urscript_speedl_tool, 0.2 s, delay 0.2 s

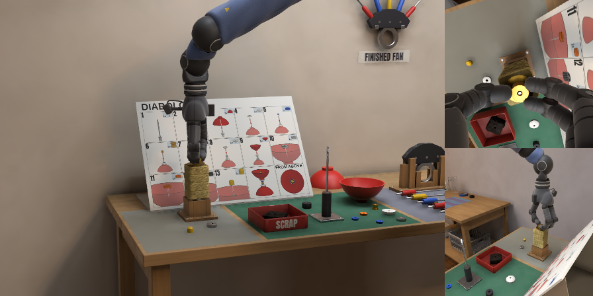R -72 335 1699, 0 100 2, 3 -2 100, 16, tips 0 -21 159, 15 17 160, -15 18 161. Camera 487, 0 17 98, 100 1 0

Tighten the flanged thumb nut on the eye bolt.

speedl(in_tool([-0.003, 0.002, 0.001, 0.04, 0.01, 1.81]), a=5)
rq_move(253)
set_thumb([0.000, 0.000, 0.000])
set_index([0.000, -0.001, -0.005])
set_middle([0.000, 0.000, 0.000])
